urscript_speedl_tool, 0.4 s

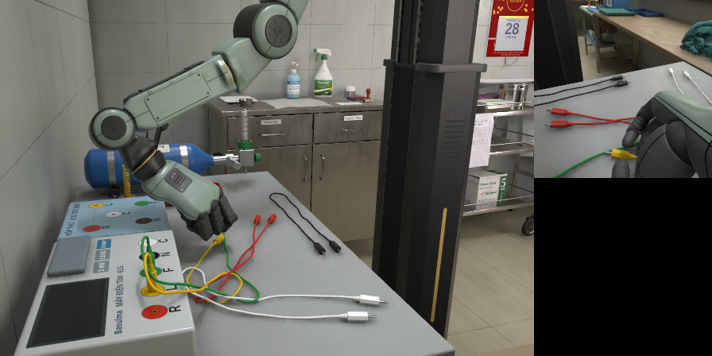R -111 352 844, 15 88 46, 88 9 -47, 10, tips 22 36 129, 24 77 131, 8 53 89, -13 48 80. Base. Camera 385, 0 29 96, 100 0 0

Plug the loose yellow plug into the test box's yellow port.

speedl(in_tool([-0.004, -0.001, 0.007, -0.01, -0.01, -0.03]), a=5)
rq_move(233)
set_thumb([0.000, 0.000, 0.000])
set_index([0.000, 0.000, 0.000])
set_middle([0.000, 0.000, 0.000])
set_ring([0.000, 0.000, 0.000])
set_base([0.000, 0.000, 0.000])
